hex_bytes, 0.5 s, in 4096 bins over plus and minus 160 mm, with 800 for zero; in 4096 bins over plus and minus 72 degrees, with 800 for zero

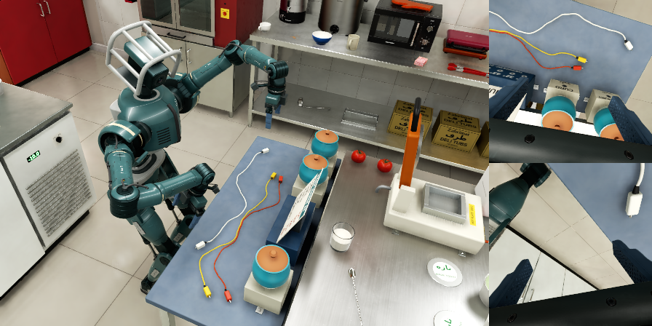R -187 1075 968, -39 92 -10, 61 18 -77, 110. L 150 824 1269, 0 100 0, 37 0 93, 110. Base. Camera 1183, 3 64 77, 100 -4 0

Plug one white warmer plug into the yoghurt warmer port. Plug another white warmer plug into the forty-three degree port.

7318C481572E74687B000800800800800800800000800800800
